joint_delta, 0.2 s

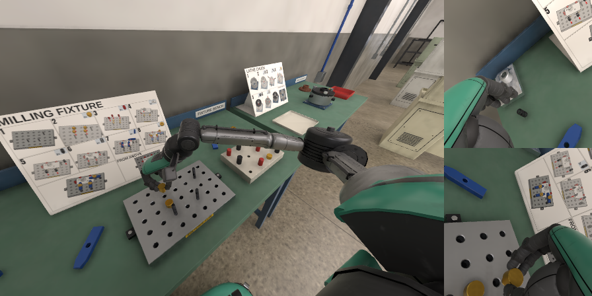R joints 72 43 -74 114 69 -60 9, 443 -7 77, 0 0 -100, 50 87 0, 16, tips 15 31 124, 24 61 125, 6 62 125, -10 42 56, -22 42 50. L joints 119 111 -102 130 72 -71 31, 385 424 177, 1 -1 -100, -98 -17 -1, 96, tips 15 12 123, 21 -106 124, 4 -106 125, -13 -107 122, -28 -104 102. Torso joints 272. Base. Head -26 35. Camera 120 -39 476, 67 -36 -65, -44 -90 4

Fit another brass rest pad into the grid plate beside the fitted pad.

R483498491496479517500485t502520493i498489496m500490496r500500500l501499500 L500501500500500500499500 B500500500
